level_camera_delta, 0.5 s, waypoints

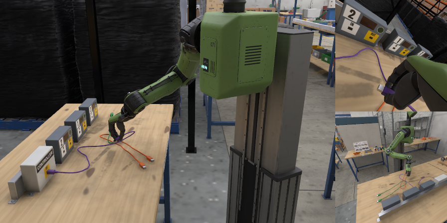R -228 579 1256, -1 99 13, -79 -9 60, 10, tips 15 34 124, 23 59 125, 6 59 125, -10 43 56. Base. Camera 645, -1 35 94, 100 2 0

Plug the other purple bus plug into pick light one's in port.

R434492567501561517490t502526489i499487495m499487494r500500500 B500500500
